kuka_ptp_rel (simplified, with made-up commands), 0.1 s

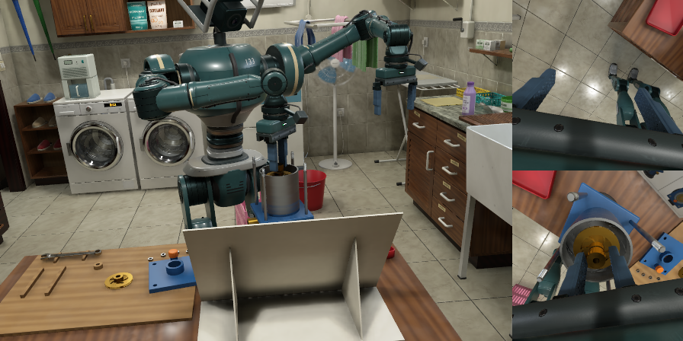R joints 90 16 -84 84 -90 96 -143, 482 -23 1095, 0 0 -100, 52 -85 0, 31. L joints -19 116 21 105 114 -84 23, 395 406 1168, 0 0 -100, 0 -100 0, 110. Torso joints 495. Base. Camera 1488 -484 1463, -88 35 -33, 39 92 -6

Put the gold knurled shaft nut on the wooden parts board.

R: PTP_REL {A1 -0.05, A2 0.03, A3 0.04, A4 0.17, A5 -0.04, A6 0.01, A7 11.41}
L: PTP_REL {A1 -0.07, A2 0.05, A3 0.03, A4 -0.03, A5 0.03, A6 0.03, A7 0.00}
